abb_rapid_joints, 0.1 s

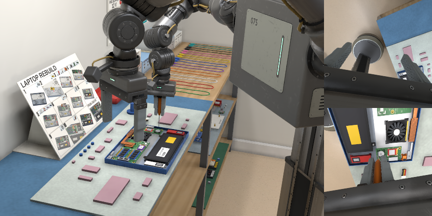R joints 44 95 -82 126 -56 -19 -127, 228 -522 115, 0 0 -100, 89 -46 0, 14. L joints 132 6 -138 100 -42 35 -159, 531 124 371, 0 0 -100, 34 -94 0, 110. Torso joints 842. Base. Camera 742 981 766, -31 -88 -37, -95 31 4
T_ROB_R: MoveAbsJ [44.0,94.6,-82.5,126.4,-55.9,-18.9,-126.5], vmax, fine, tool0;
T_ROB_R: g_MoveTo 13.6;
T_ROB_L: MoveAbsJ [132.4,6.2,-137.8,100.2,-42.4,35.0,-159.4], vmax, fine, tool0;
T_ROB_L: g_MoveTo 110.0;
Set_torso [842.5];
Set_base [0.0,0.0,0.0];

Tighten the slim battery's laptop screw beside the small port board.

T_ROB_R: MoveAbsJ [42.5,92.5,-83.6,127.0,-54.0,-21.5,-131.0], vmax, fine, tool0;
T_ROB_R: g_MoveTo 0.0;
T_ROB_L: MoveAbsJ [132.4,6.2,-137.7,100.2,-42.4,35.0,-159.3], vmax, fine, tool0;
Set_base [0.0,-0.1,0.0];
